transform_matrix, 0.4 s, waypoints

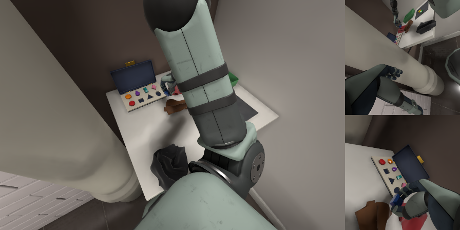R 438 -364 104, 0 1 -100, 100 -1 0, 23, tips 13 21 105, 19 57 105, 5 56 106, -8 34 52. L 270 329 164, 1 0 -100, -58 82 -1, 81, tips 13 10 103, 18 -89 104, 3 -90 105, -11 -90 102. Base. Head -46 54. Camera 103 -51 551, 41 -42 -81, -72 -70 0
right matrix: 0.010 1.000 -0.003 0.438 1.000 -0.010 0.011 -0.364 0.011 -0.003 -1.000 0.104; gripper: 0.023; thumb: 0.013 0.021 0.105; index: 0.019 0.057 0.105; middle: 0.005 0.056 0.106; ring: -0.008 0.034 0.052
left matrix: -0.816 -0.577 0.007 0.270 -0.578 0.816 -0.003 0.329 -0.004 -0.006 -1.000 0.164; gripper: 0.081; thumb: 0.013 0.010 0.103; index: 0.018 -0.089 0.104; middle: 0.003 -0.090 0.105; ring: -0.011 -0.090 0.102
base: 0.000 0.000 0.000
head: -0.799 0.948

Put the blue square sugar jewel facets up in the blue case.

right matrix: 0.206 0.979 -0.001 0.544 0.978 -0.206 0.012 -0.295 0.012 -0.004 -1.000 0.083; gripper: 0.008; thumb: 0.013 0.026 0.104; index: 0.019 0.055 0.105; middle: 0.005 0.054 0.105
left matrix: -0.816 -0.577 0.007 0.270 -0.577 0.816 -0.004 0.329 -0.003 -0.007 -1.000 0.164
